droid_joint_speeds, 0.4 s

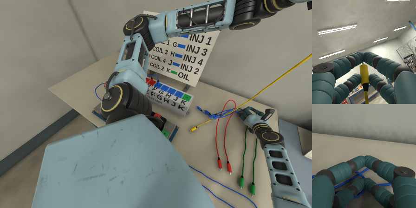R joints 58 -15 -56 27 89 -14 38, 678 181 851, 62 71 -34, 75 -66 0, 0, tips 19 -4 129, 19 5 130, -19 5 130, -19 -4 130. L joints 121 68 -100 109 48 54 138, 401 127 1394, -10 -83 56, -85 -22 -47, 0, tips 19 5 130, 19 -6 130, -19 -11 131, -19 14 131. Torso joints 643. Base. Head 68 52. Camera 81 72 1336, 23 57 -79, 93 -37 0

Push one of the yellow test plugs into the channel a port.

[0.00, 0.00, -0.01, 0.00, -0.01, 0.00, 0.01, 1.00, 0.000, 0.000, 0.000, 0.000, 0.000, 0.000, 0.000, 0.000, 0.000, 0.000, 0.000, 0.000, 0.24, -0.24, 0.28, -0.25, 0.23, -0.55, 0.07, 1.00, 0.000, 0.000, 0.000, 0.000, 0.000, 0.000, 0.000, 0.000, 0.000, 0.000, 0.000, 0.000, -0.001, 0.000, 0.000, 0.000, 0.00, 0.00]
